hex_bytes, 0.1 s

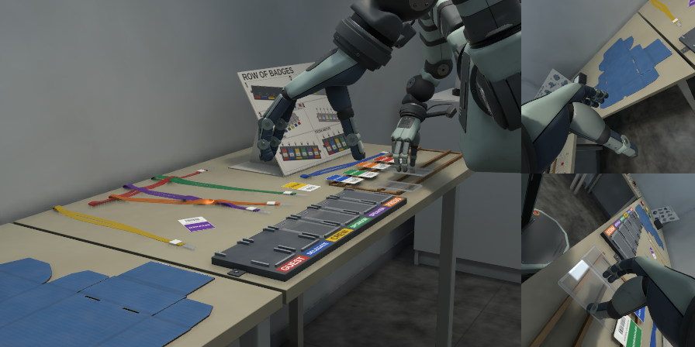R 353 380 1594, 1 100 0, -59 0 -81, 48, tips 13 9 105, 20 69 105, 5 71 105, -9 35 52. L 56 156 731, 0 100 0, 98 0 -21, 81, tips 13 10 103, 18 -89 104, 3 -90 105, -11 -90 102. Base. Camera 427, 0 24 97, 100 2 0

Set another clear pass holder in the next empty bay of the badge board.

8029037B18008008009DE7FE80D7F98008008008017E97F58008027EF7F9800803800800800000800800800800800800800800800800800800800800800
